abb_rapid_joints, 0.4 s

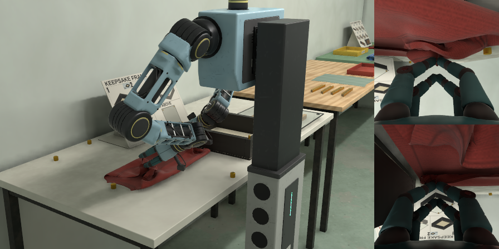R joints 56 37 -126 117 -16 -83 31, 370 -130 850, 77 1 -64, -1 100 0, 0, tips 18 -8 131, 19 7 131, -19 5 131, -19 -4 131. L joints 23 41 -103 117 -40 -95 24, 316 150 861, 83 17 -53, -20 98 0, 0, tips 18 7 131, 19 -8 131, -19 -4 131, -19 5 131. Torso joints 810. Base. Camera -655 1277 1446, 55 -78 -30, -82 -58 0
T_ROB_R: MoveAbsJ [56.4,37.1,-126.4,117.5,-16.1,-82.8,31.0], vmax, fine, tool0;
T_ROB_R: g_MoveTo 0.0;
T_ROB_R: Set_thumb [18.4,-8.0,130.5];
T_ROB_R: Set_index [18.6,6.6,130.7];
T_ROB_R: Set_middle [-18.6,4.6,131.4];
T_ROB_R: Set_ring [-18.6,-4.4,131.3];
T_ROB_L: MoveAbsJ [23.4,41.1,-103.4,117.5,-39.6,-95.4,23.5], vmax, fine, tool0;
T_ROB_L: g_MoveTo 0.0;
T_ROB_L: Set_thumb [18.2,7.4,131.3];
T_ROB_L: Set_index [18.6,-7.6,130.7];
T_ROB_L: Set_middle [-18.6,-4.5,131.2];
T_ROB_L: Set_ring [-18.6,4.5,131.1];
Set_torso [810.5];
Set_base [0.0,0.0,0.0];

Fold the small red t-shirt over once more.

T_ROB_R: MoveAbsJ [53.5,38.6,-124.5,118.2,-18.3,-83.2,29.4], vmax, fine, tool0;
T_ROB_R: g_MoveTo 0.1;
T_ROB_R: Set_thumb [18.5,22.5,109.8];
T_ROB_R: Set_index [18.6,-35.1,94.9];
T_ROB_R: Set_middle [-18.6,-36.4,93.4];
T_ROB_R: Set_ring [-18.6,36.3,93.5];
T_ROB_L: MoveAbsJ [22.7,40.4,-103.3,117.5,-39.5,-97.0,23.3], vmax, fine, tool0;
T_ROB_L: Set_thumb [18.5,-23.9,108.8];
T_ROB_L: Set_index [18.6,33.5,95.3];
T_ROB_L: Set_middle [-18.6,37.3,93.0];
T_ROB_L: Set_ring [-18.6,-37.2,93.7];
Set_base [0.1,0.0,0.0];
